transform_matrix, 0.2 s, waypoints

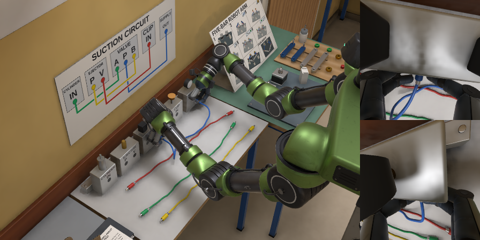R 699 -258 40, 12 33 -94, -6 -94 -34, 6, tips 0 -11 127, 12 12 131, -12 11 130. L 697 -1 39, 11 1 -99, 5 -100 0, 22, tips 0 20 129, 12 -19 130, -12 -19 131. Base. Camera -97 996 1384, 41 -59 -70, -82 -57 0
right matrix: 0.992 -0.060 0.115 0.699 -0.095 -0.938 0.333 -0.258 0.088 -0.341 -0.936 0.040; gripper: 0.006; thumb: 0.000 -0.011 0.127; index: 0.012 0.012 0.131; middle: -0.012 0.011 0.130
left matrix: 0.992 0.052 0.114 0.697 0.051 -0.999 0.007 -0.001 0.115 -0.001 -0.993 0.039; gripper: 0.022; thumb: 0.000 0.020 0.129; index: 0.012 -0.019 0.130; middle: -0.012 -0.019 0.131
base: 0.000 0.000 0.000

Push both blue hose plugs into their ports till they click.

right matrix: 0.991 -0.060 0.116 0.697 -0.095 -0.938 0.334 -0.258 0.089 -0.342 -0.935 0.040; gripper: 0.000; thumb: 0.000 0.006 0.115; index: 0.012 -0.003 0.122; middle: -0.012 -0.004 0.122
left matrix: 0.992 0.052 0.115 0.695 0.051 -0.999 0.008 -0.001 0.115 -0.002 -0.993 0.039; gripper: 0.021
base: 0.000 0.000 0.001
